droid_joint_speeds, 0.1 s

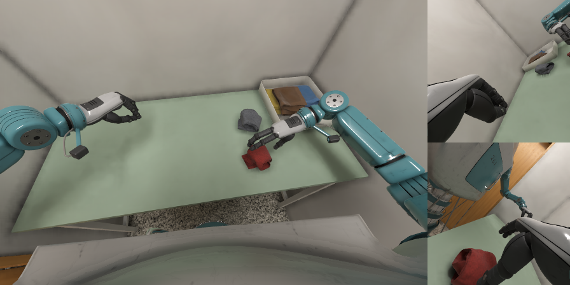R joints 28 48 -26 95 113 -83 -81, 388 -205 893, -8 42 -90, -16 89 43, 96, tips 15 -12 123, 21 106 124, 4 107 126. L joints 27 68 -30 125 62 -30 6, 480 211 986, 36 -30 -88, -67 57 -47, 0, tips 14 -42 123, 22 -50 125, 4 -50 126. Torso joints 309. Base. Head -5 58. Camera 136 -6 1350, 53 -5 -85, -9 -100 0

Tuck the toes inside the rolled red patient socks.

[0.01, -0.05, -0.03, -0.11, -0.04, -0.01, -0.08, 0.00, 0.000, 0.000, 0.000, 0.000, 0.000, 0.000, 0.000, 0.000, 0.000, 0.00, 0.00, 0.00, 0.00, 0.00, 0.00, 0.00, 1.00, 0.000, 0.000, 0.000, 0.000, 0.000, 0.000, 0.000, 0.000, 0.000, 0.000, 0.000, 0.000, 0.00, 0.00, 0.00]
